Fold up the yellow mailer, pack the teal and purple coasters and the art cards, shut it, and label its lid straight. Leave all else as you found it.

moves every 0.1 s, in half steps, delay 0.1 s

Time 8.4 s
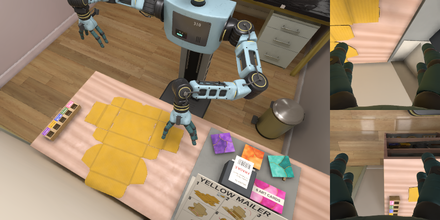C561 R406680454500600500589500454112t519434631i519566631m481566631r481434631e426658520 L516691319499585448595485474112t519566631i519434631m481434631r481566631e590659363

R496512493496506501500e499510496
R493518488494508500500e499516496
R490524481490510499500e498522491
R488530474488510499500e497528487
R486536465487512501500e497530487
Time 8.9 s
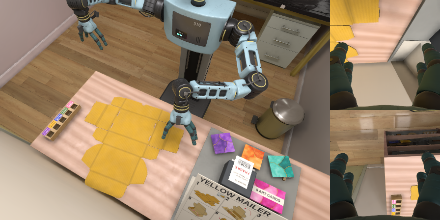C561 R404684452500600496586498449112t519434631i519566631m481566631r481434631e426661520 L516691319499585448595485474112t519566631i519434631m481434631r481566631e590659363

R489540456485510500500e496534483
R489542446485510500500e494536476
R492542434483508502500e492538467
R497542423483506502500e490536460
R503540410483504504500e488536451
